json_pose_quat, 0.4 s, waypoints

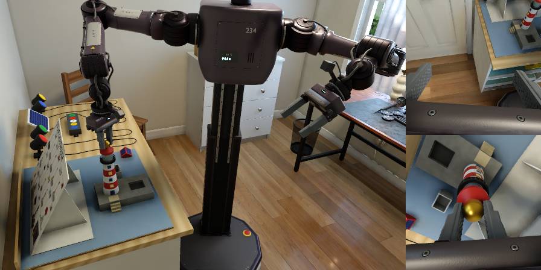R 286 -458 262, 0 0 -100, 87 -49 0, 26. L 491 128 485, 17 -75 -63, -98 -19 -4, 110. Base. Camera 1272 -140 879, -87 2 -50, 0 100 5
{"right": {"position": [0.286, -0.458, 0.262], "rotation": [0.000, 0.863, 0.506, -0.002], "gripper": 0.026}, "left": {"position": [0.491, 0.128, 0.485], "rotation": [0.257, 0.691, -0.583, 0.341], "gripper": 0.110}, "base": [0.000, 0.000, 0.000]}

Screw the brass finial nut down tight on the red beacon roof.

{"right": {"rotation": [0.002, 0.994, 0.106, 0.002], "gripper": 0.000}, "left": {"rotation": [0.258, 0.691, -0.583, 0.341]}}
